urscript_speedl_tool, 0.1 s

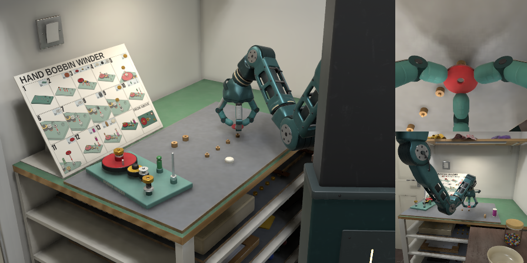R 111 623 1434, 0 100 0, 86 0 -52, 32, tips 0 -25 136, 21 12 136, -21 12 136. Base. Camera 664, -1 40 91, 100 2 0

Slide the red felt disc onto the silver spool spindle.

speedl(in_tool([0.006, -0.002, -0.091, 0.00, 0.00, 0.00]), a=5)
rq_move(226)
set_thumb([0.000, 0.000, 0.000])
set_index([0.000, 0.000, 0.000])
set_middle([0.000, 0.000, 0.000])
set_base([0.000, 0.000, 0.00])
